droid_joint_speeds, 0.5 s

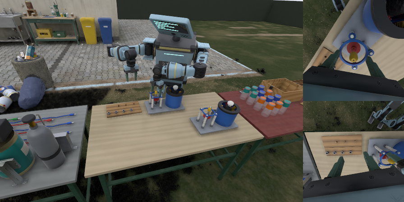R joints 108 65 -77 120 -85 100 17, 409 -311 272, 1 0 -100, -62 79 -1, 60. L joints 108 -3 -94 89 -92 86 -124, 394 -101 173, 0 0 -100, 59 80 0, 80. Torso joints 461. Base. Camera 1412 30 833, -79 -13 -59, -19 98 4

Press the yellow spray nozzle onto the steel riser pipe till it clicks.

[0.00, 0.00, 0.00, 0.00, 0.00, 0.00, 0.00, 0.45, 0.14, 0.16, 0.13, 0.18, 0.13, 0.12, 0.02, 0.27, 0.000, 0.000, 0.000, 0.000]
